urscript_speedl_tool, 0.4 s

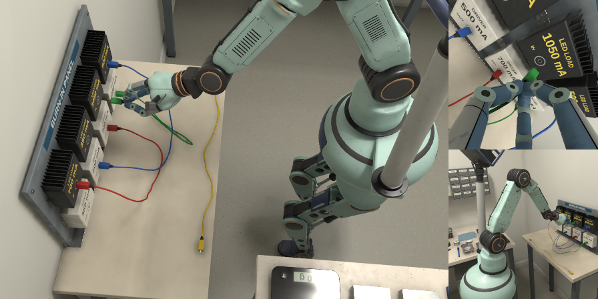R -203 934 680, -85 52 6, -21 -44 88, 0, tips 0 -7 147, 2 3 144, -7 6 148. Base. Camera 1147, 3 86 50, 100 -4 0

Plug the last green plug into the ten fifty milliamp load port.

speedl(in_tool([0.016, 0.014, 0.032, 0.17, -0.04, -0.04]), a=5)
rq_move(217)
set_thumb([0.000, 0.000, 0.000])
set_index([0.000, 0.000, 0.000])
set_middle([0.000, 0.000, 0.000])
set_base([0.000, 0.000, 0.000])
